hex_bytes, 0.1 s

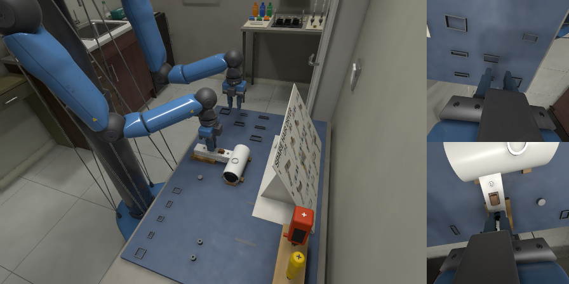R -56 648 679, 1 100 0, -38 0 -93, 12. L 51 612 900, 0 100 0, -93 0 37, 30. Base. Camera 1566, -5 68 74, 100 8 0

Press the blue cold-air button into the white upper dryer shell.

800800800800800800EF7800800800800800800AF3800800800
